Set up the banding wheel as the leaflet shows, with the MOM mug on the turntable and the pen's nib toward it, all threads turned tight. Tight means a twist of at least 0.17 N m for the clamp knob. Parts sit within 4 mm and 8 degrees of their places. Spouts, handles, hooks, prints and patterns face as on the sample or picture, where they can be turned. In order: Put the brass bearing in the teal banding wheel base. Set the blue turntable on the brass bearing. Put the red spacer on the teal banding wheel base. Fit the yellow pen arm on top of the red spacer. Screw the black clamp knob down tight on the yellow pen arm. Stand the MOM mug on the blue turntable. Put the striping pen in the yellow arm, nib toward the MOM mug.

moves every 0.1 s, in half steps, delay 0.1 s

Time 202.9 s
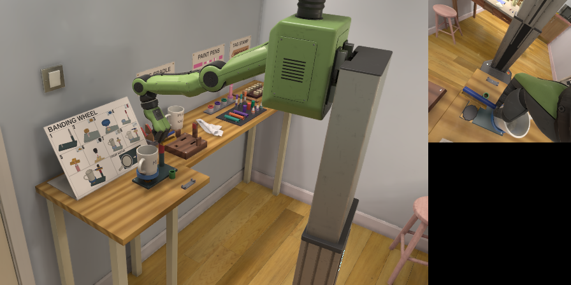C527 R454672596482596523573529439000t515537624i516554626m507545563r490543555e505598574

R501508497503500516500
R506510498505500521500
R504508499507498527500
R506510498508498531500
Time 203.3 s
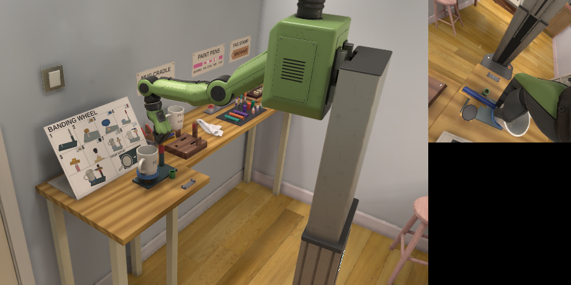C527 R454673596470592525569539440000t515537624i516554626m507545563r490543555e512609570

R506510498512500534500
R506508500510502528500
R505506503506502519500
R502506506501500502500
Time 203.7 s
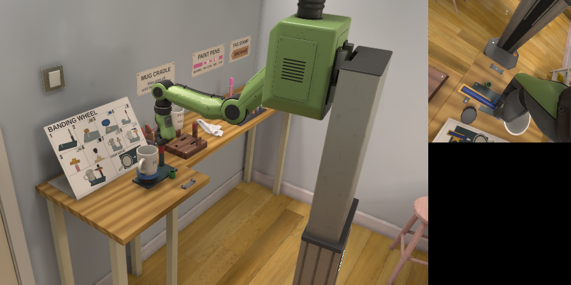C527 R454675595451581531559557443000t515537624i516554626m507545563r490543555e524622564

R498508507495498485500
R496508506492498477500
R497506503493500479500
R498502501496500487500
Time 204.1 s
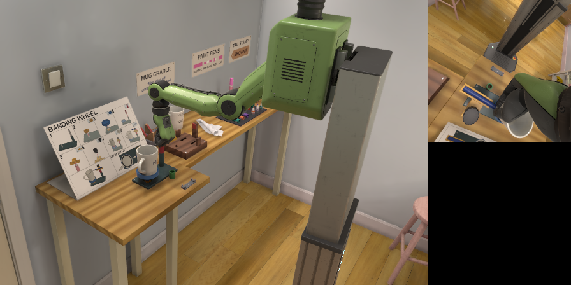C527 R454677596459587529565549442000t515537624i516554626m507545563r490543555e521619566

hold
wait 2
Rt501508497i501492497
Rt501500500i500499500
Rt500499500i500501500
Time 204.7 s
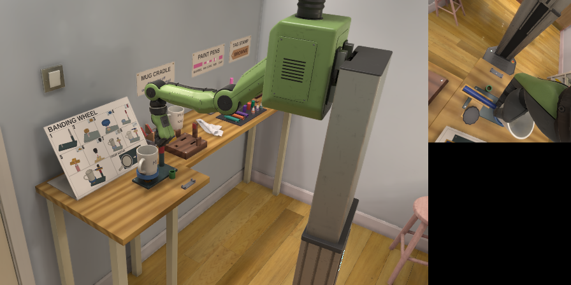C527 R454677596463589527567546441000t515537624i516555626m507545563r490543555e518616568

Rt500498500i500503500
Rt500497500i499504500
Rt501492500i499509500m500500502r500499503
Rt500492500i499509500m500497504r500498506
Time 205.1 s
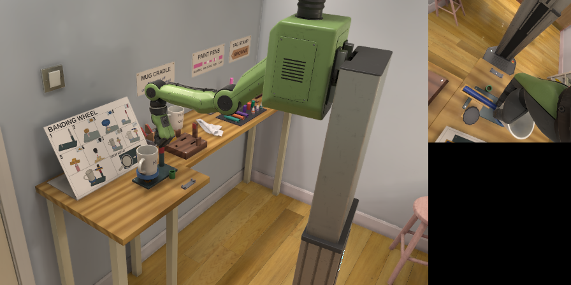C527 R455677596463589527567546441003t514534624i516558626m507545563r490543555e518616568

Rt500495500m500499507r500497507
Rm500500504r500499506
Rm500500503r500500504
Rm500500502r500500503
